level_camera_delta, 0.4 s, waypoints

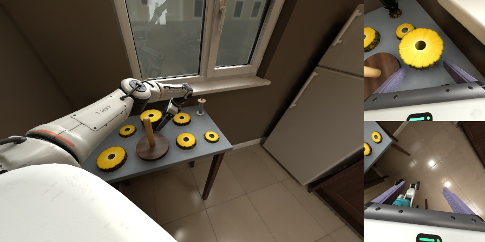R 417 110 44, 0 100 0, 84 0 -54, 128. L -128 488 575, -57 82 5, 9 0 100, 128. Base. Head 33 40. Camera 524, 0 64 77, 100 0 0

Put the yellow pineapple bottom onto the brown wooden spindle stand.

R500500500 L457507503500500500500 B500500500
